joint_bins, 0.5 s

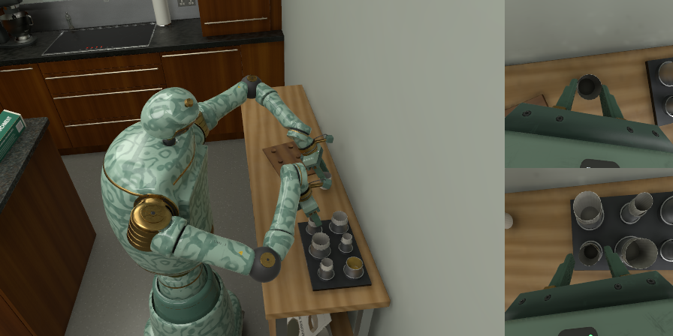R joints 76 9 -69 97 91 -120 -83, 508 35 87, 34 13 -93, 35 -94 0, 55. L joints 111 57 -116 112 -130 62 36, 552 270 75, 48 -9 -87, -18 -98 1, 42. Torso joints 310. Base. Camera 453 -898 1028, -12 78 -62, 99 10 -6

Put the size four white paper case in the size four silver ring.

161 162 136 163 187 102 161 128 148 90 144 119 156 149 114 92 128 128 128 128
